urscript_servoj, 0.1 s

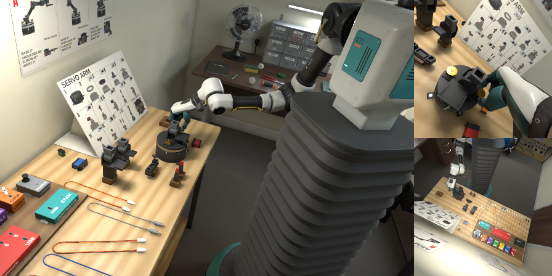R joints -7 20 96 -3 -58 36, 408 -392 96, 0 -3 -100, 89 -46 2, 8, tips 9 30 125, 20 61 126, 7 45 69, -10 42 62, -21 40 56. Torso joints 450. Base. Camera 687 617 758, -32 -77 -55, -95 27 17
servoj([-0.1187, 0.3404, 1.6839, -0.0574, -1.0073, 0.6202])
rq_move(233)
set_thumb([0.009, 0.030, 0.125])
set_index([0.020, 0.061, 0.126])
set_middle([0.007, 0.045, 0.069])
set_ring([-0.010, 0.042, 0.062])
set_little([-0.021, 0.040, 0.056])
set_torso([0.450])
set_base([0.000, 0.000, 0.0000])

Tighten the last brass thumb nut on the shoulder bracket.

servoj([-0.1189, 0.3393, 1.6835, -0.0588, -1.0077, 0.6208])
rq_move(255)
set_thumb([0.019, 0.042, 0.121])
set_index([0.018, 0.048, 0.122])
set_base([0.000, 0.000, -0.0007])
